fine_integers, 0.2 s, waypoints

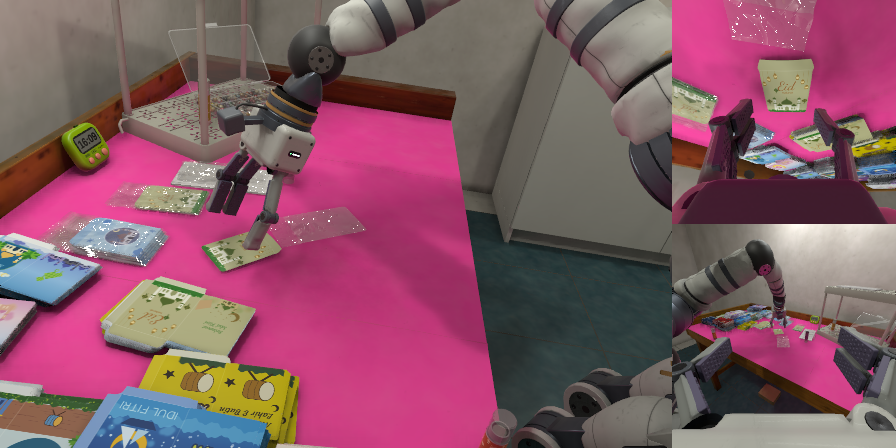R 313 -113 292, 24 97 -7, 97 -24 3, 120. L 430 493 50, 7 40 -91, -100 4 -6, 76. Camera -70 759 413, 64 -55 -53, -60 -79 11
31257,-11323,29155,-14329,-11558,-13697,11998,43043,49330,5006,-19431,19945,3500,7610

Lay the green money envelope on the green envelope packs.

31239,-11325,29181,-14317,-11567,-13698,12000,42998,49750,4306,-19445,19862,3437,7607
